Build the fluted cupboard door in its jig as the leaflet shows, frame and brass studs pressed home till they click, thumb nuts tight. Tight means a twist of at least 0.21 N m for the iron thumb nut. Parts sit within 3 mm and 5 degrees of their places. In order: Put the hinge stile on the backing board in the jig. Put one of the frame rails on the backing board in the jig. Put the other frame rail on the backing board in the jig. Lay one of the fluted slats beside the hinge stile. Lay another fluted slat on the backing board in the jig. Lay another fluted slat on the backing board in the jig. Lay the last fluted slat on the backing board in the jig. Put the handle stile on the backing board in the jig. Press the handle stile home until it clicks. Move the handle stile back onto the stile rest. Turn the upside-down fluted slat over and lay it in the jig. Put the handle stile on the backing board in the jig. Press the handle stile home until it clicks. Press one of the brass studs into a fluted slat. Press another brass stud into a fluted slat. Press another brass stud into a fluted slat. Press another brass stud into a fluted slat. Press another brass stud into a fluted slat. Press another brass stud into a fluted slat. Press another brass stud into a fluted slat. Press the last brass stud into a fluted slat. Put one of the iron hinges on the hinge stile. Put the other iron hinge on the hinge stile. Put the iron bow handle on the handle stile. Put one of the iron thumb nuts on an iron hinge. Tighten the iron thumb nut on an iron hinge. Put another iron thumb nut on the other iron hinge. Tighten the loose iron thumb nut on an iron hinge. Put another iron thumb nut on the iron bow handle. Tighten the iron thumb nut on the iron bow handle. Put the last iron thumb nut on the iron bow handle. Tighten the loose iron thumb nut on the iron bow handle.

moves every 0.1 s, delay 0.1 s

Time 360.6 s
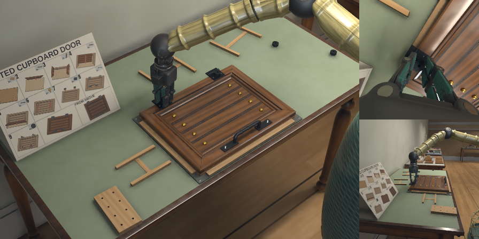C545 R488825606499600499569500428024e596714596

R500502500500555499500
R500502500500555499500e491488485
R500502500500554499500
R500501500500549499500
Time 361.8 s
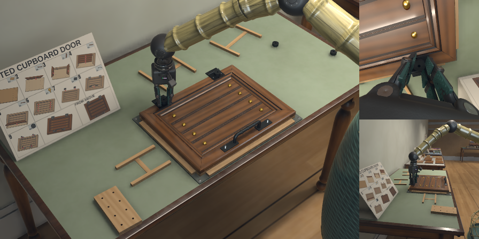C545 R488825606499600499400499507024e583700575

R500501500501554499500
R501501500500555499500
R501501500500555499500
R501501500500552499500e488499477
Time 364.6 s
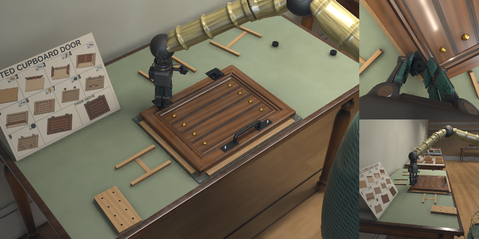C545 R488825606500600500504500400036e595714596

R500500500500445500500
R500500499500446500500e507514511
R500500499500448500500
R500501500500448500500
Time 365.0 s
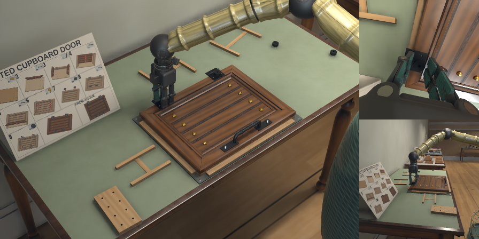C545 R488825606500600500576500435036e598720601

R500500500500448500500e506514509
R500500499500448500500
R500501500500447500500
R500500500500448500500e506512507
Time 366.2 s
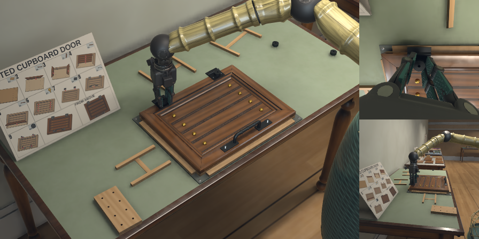C545 R488825606500600500598501518025e599721602

R500501500500552500500
R500501500500553500500e493487490
R500501500500554500500
R500501500500555499500e492488488
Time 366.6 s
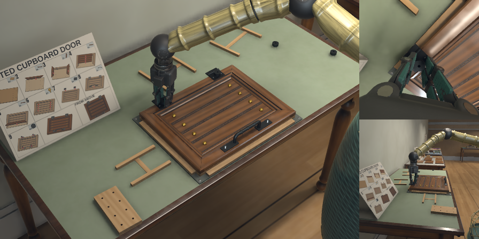C545 R488825606499600499581500442025e596715597

R500501500500554499500
R500501500500555500500
R500501500500555500500e491488486
R500501500500553499500
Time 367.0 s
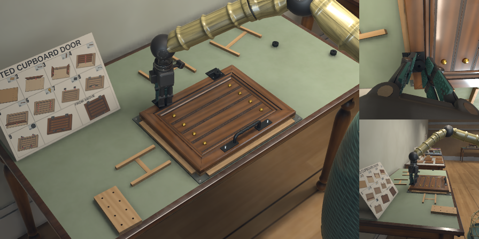C545 R488825606499600500512500401025e592709591

R500501500500549499500e493491487
R500501500500546500500e494494491
R500501500500548500500
R500501500500552500500
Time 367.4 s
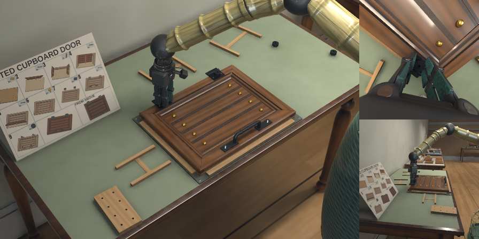C545 R488825606499600500441499419025e589705586

R500501500500554500500e489490482
R500501500500554499500
R500501500500554499500
R500501500500555499500e487493477
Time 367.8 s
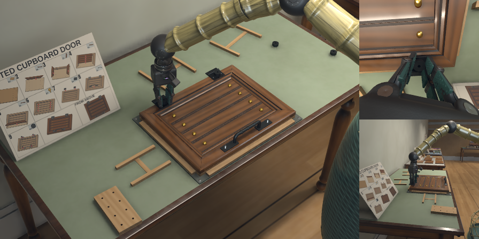C545 R488825606499600499401499488025e584701577

R500501500501555499500
R500501500501555499500e487494475
R500501500500555499500
R500500500500555499500
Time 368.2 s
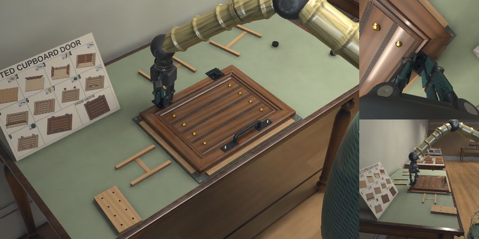C545 R488825606499600500424499566024e578698567

R500500500500551499500e489498478
R500500500500548499500e496500493
R500500500500538500500e499500499
R500500500500519500500
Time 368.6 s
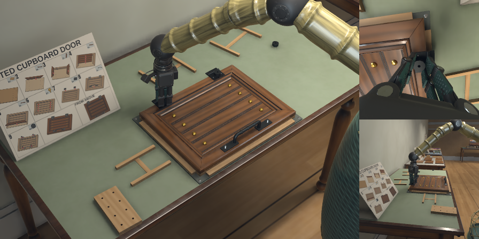C545 R488825606499600500490500599024e575698562

hold
R500500500
hold
R500500500500499500511
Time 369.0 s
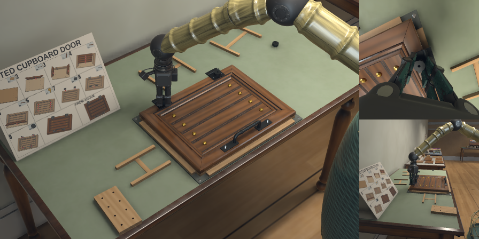C545 R488825606499600500499500600024e575698562

R500499500
R500499500500489500500
R500499500500467500500e509501516
R501500500500451500500
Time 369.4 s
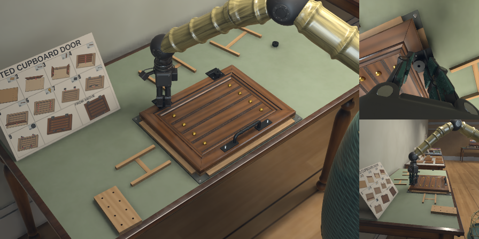C545 R488825606500600500485500599036e577698565

R501500501500446500500
R500500499500445500500e514505525
R499499499500445500500
R500500500500445500500
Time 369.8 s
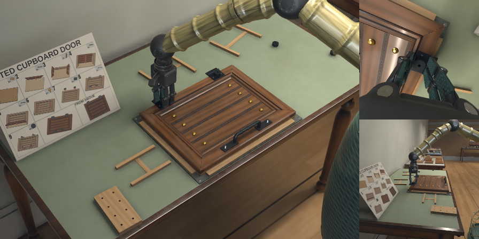C545 R488825606500600500418500557036e583700575

R500500500500446500500e513510523
R500500499500446500500
R500500500500445500500
R500500500500446500500
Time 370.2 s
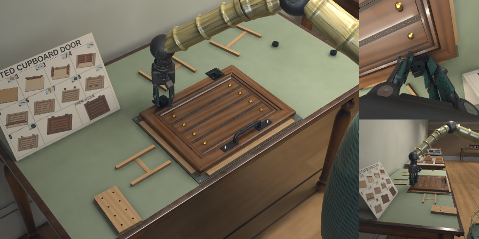C545 R488825606500600500403500477036e588704584

R500500500500445500500e512514521
R500501500499445500500
R500500501499445500500
R500500499500445500500e509514516
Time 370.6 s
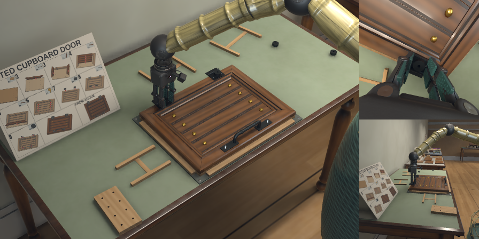C545 R488825606499600500451499413036e593710592

R499500498500445500500
R500501500500445500500
R500500500500445501500e509513513
R501500499500446500500
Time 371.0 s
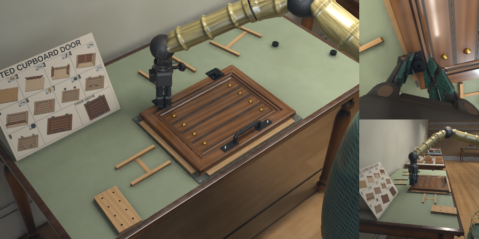C545 R488825606500600500533500405036e596716598

R500500500500447500500e506514510
R499500500500448500500
R500500500500448500500e508514510
R500500500500448500500
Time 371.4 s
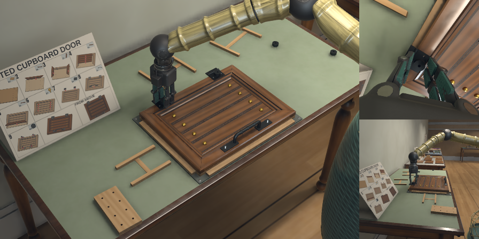C545 R488825606500600500591500458036e599722602

R500501499500448500500
R500500499500448500500e505510506
R500499499500448500500
R501500501500452500479e505511506
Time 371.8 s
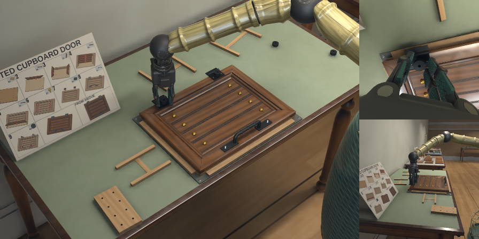C545 R488825606500600500594500535036e601727605

R500500500500470501500
R500501499500493500500
R500500499500522500500e492484491
R500501499500543500500
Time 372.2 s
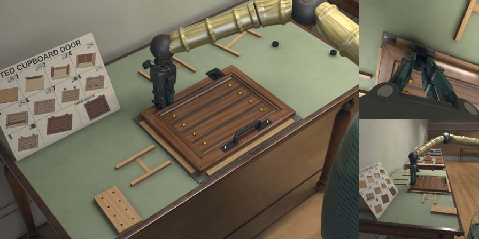C545 R488825606500600500579500561024e601726604

R500501499500551500500
R500501500500553500500
R500501500500553500500e494489492
R500501499500553500500
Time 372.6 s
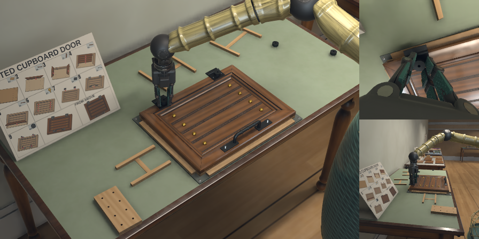C545 R488825606499600500600501490024e598719600

R500501499500553500500
R500501500500554500500e492488489
R500501499500555500500
R500501500500555500500
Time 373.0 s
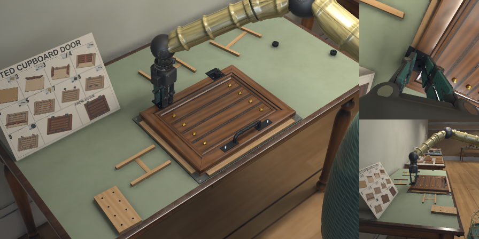C545 R488825606499600500561500421024e595713595

R500501500500555499500e490488485
R500501500500555499500
R500501500500551500500
R500501500500547500500e494494491
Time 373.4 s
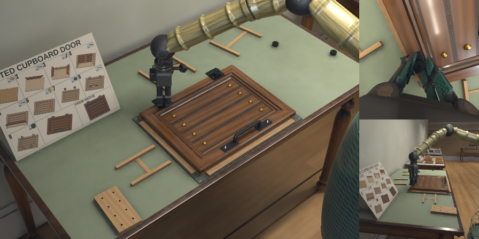C545 R488825606499600500483500401024e591707588

R500501500500546500500
R500501500500550500500
R500501500500553500500e489491483
R500501500500554499500
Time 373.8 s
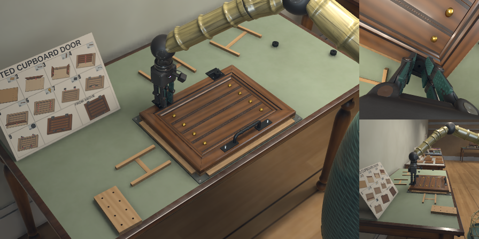C545 R488825606499600500421499439024e587704583

R500501500500555500500
R500501500500555500500
R500501500500555499500e488494479
R500501500500556499500
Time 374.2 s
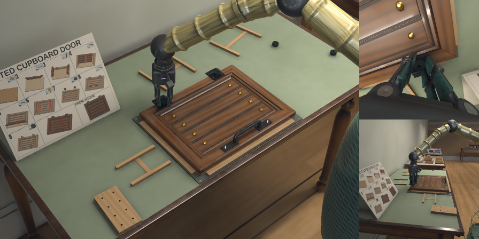C545 R488825606499600500401499516024e582700574

R500500500500493500500
R500500500
hold
hold
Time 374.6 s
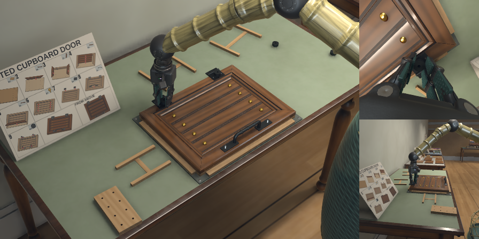C545 R488825606500600500402500522024e582700574

hold
R500500500500499500512
hold
hold
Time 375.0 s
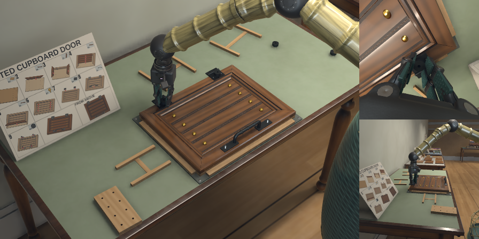C545 R488826606500600500402500521031e582700574

hold
R500498500
R500488500
R502477502500499500506
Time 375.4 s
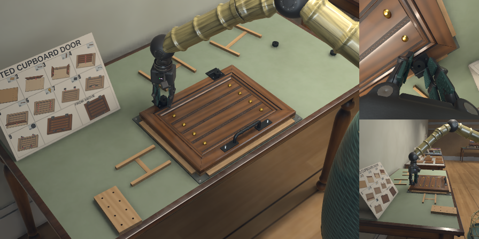C545 R488825606500600499402500520037e582699574

R517476515500489500500
R534483531500477500500
R545492542500470501500e542488541
R549498545499467500500
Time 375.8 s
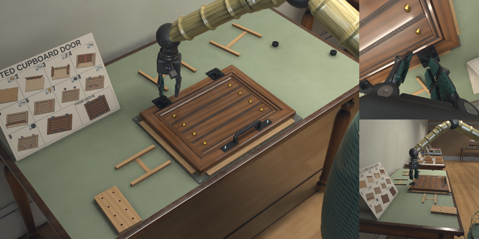C545 R498816615499600500400499497042e595692584

R550499545499466500500
R549499544500466500500
R550499545501466500500e548503538
R550500545500466499500e549507537
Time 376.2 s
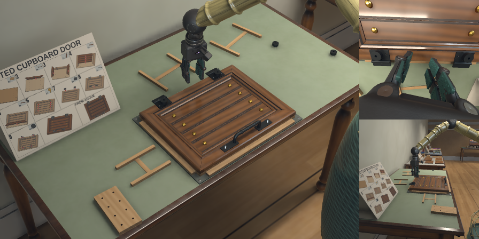C545 R520816634499600500415499448042e616691601

R549501545500466499500e549509534
R548500544500467500500e548510530
R549500544500467500500e548512527
R550500545500466500500e548513525
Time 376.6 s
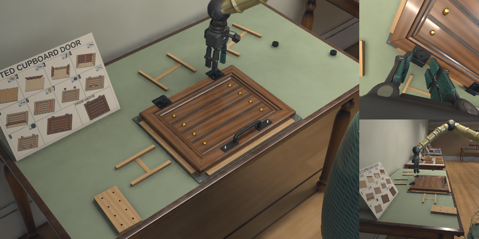C545 R541816654499600499451499413042e638695615

R550500545500466500500e548515523
R549500545501466499500e546517520
R549500544501466499500
R549500544500466500500
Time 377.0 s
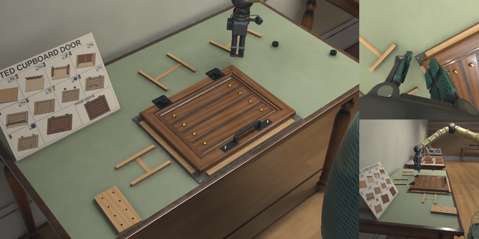C545 R564816674499600499501499400042e659703624

R549500544500467500500
R549500545501467500500e537520511
R547501544501467500500e534522510
R547503542501468500500e528521509
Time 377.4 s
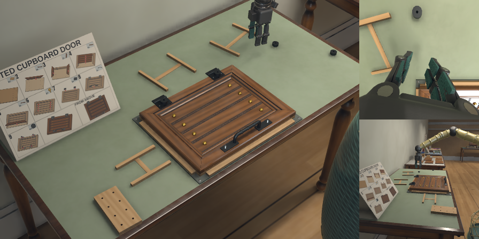C545 R586816694499600499550500413042e676711628

R540507536501472500500e522518506
R532512529501477500500e515520506
R520515518500485499500
R510516508500493499500
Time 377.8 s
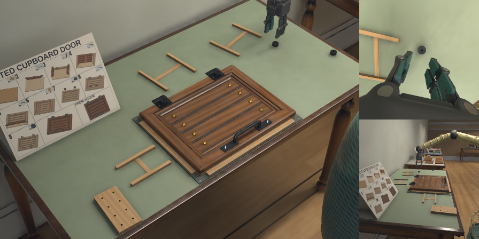C545 R602820708499600499579500439042e683720631

R502512502501497500500
R500508500
R499505499
R499503499
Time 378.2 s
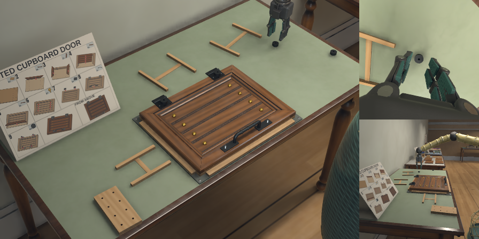C545 R604825710500600500582500442042e682722631

R499501499
hold
hold
R500507500
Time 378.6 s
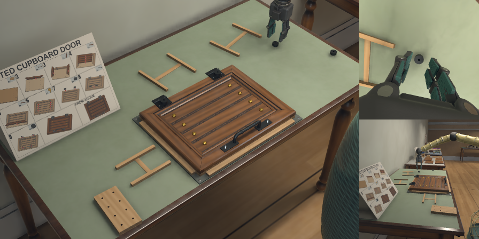C545 R604826710499600500581500442043e682722631

R500516499500501500500
R499520499
R499518499
R500513499
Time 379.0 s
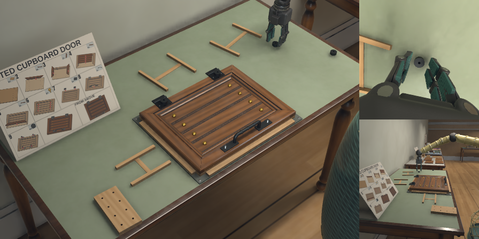C545 R603834710500600500581500441042e680726632

R500507499500500500471
R500503500
R500501500
hold
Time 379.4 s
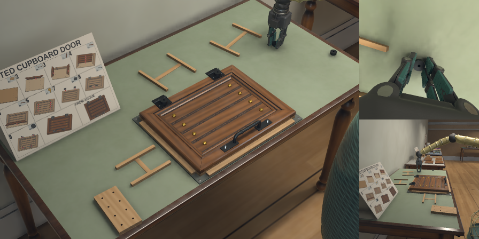C545 R603836710500600499581500441024e679727632

R500498499
R500487498
R499475494501497500500e510487498
R495469476500488500500e519479495
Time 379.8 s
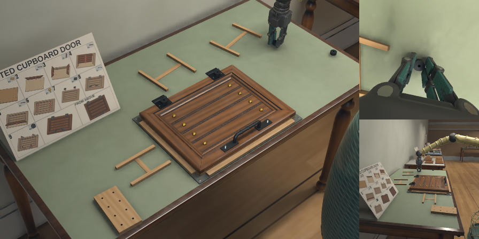C545 R603831709499600500582500443024e682724631

R492471455500478500500e524474494
R489478442500471500500e524474493
R488487436499467500500e521480493
R488493434499466499500e517485494
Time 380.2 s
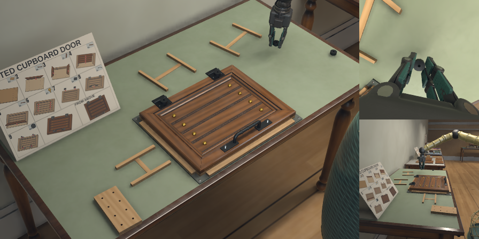C545 R599822686499600501598501480024e692713628

R488495434499466499500e514489495
R488495434499467500500e510491496
R488495433499466500500e507490496
R487494433499466500500e503492497
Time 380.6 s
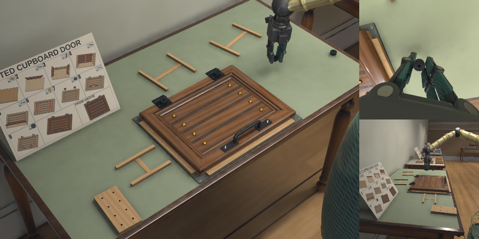C545 R594820658499600501596500530024e697708626

R487494432499466499500e499493498
R488495433499466499500
R488495434499467500500
R487495433499466500500e488493499
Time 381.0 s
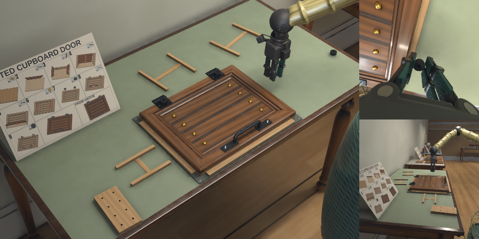C545 R588818629500600501569499573024e695704625

R488495434499466500500e484495499
R488495435499467500500e480494499
R488495436499468499500e475493499
R490496443499472499500
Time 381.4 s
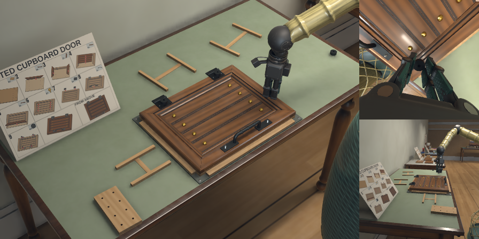C545 R583815601500600501526499597024e686700624

R492498452499476500500
R493499464499482500500
R495500475499487500500
R497502487499493500500
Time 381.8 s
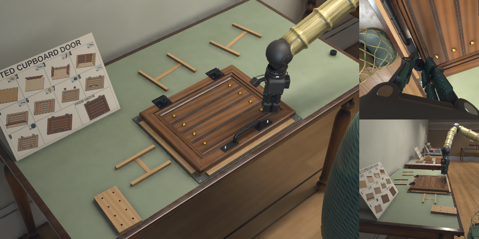C545 R580815584500600501497499600024e677698623

R499504496
R500505500e500506503
R500504500
hold
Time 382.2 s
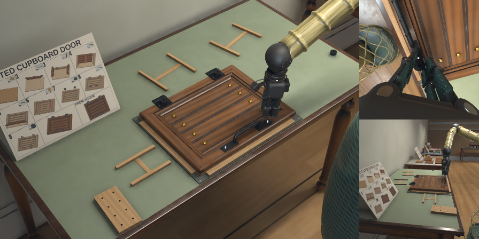C545 R580817583500600500495500600024e676699624

R499501499
hold
R500500500
hold
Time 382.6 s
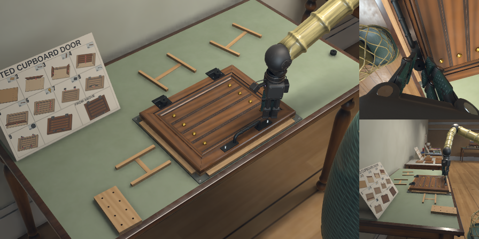C545 R580817583500600500495500600024e676699624

hold
R500500500
R500502500
R500504500
R500505499
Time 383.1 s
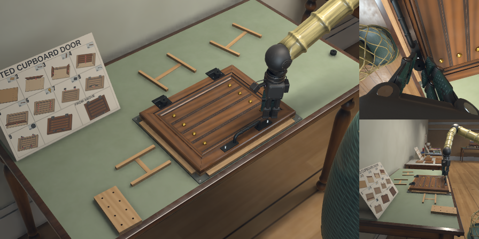C545 R580818583500600500495500600024e675700624

R500506499
R500506500
R500505500
R500504500
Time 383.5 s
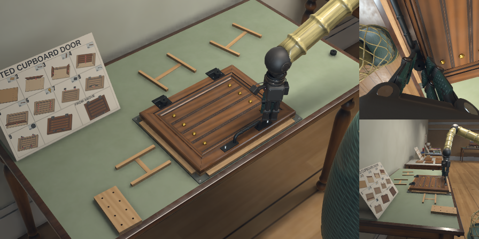C545 R580820583500600500495500600024e674701625

R500504499
R500504499
R500503500
R500503500
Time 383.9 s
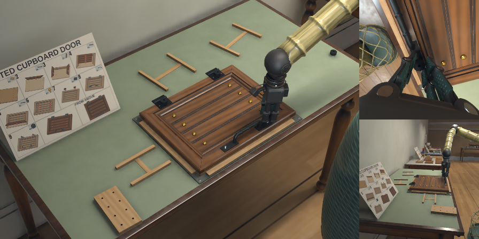C545 R580822583500600500495500600024e673702625

R500504500
R500504499
R500503499
hold
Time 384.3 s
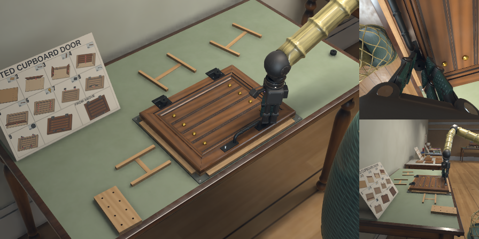C545 R580824583500600500495500600024e672702625

hold
hold
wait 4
R500500500500521500500
R500500500500542500500
